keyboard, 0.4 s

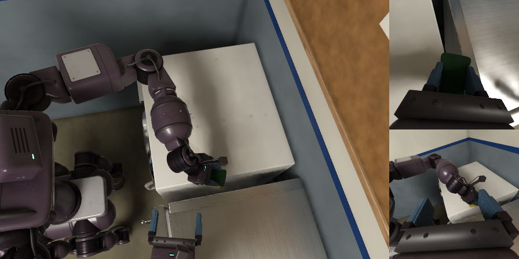R -32 677 33, 6 22 97, 100 2 -7, 94. L 81 907 186, 64 76 -13, -20 -1 -98, 46. Camera 1843, 1 93 37, 100 -2 0

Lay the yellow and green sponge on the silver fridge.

L> d31 f3 s41 e8 x1
